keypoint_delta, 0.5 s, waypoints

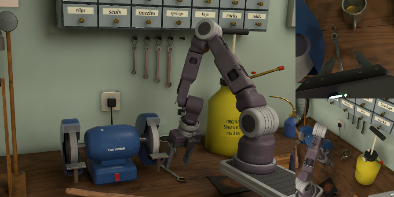R 121 518 1192, -18 94 31, 87 0 50, 75. Camera 555, 1 23 97, 100 -3 0

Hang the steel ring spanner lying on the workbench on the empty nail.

R492516495498499502498499502
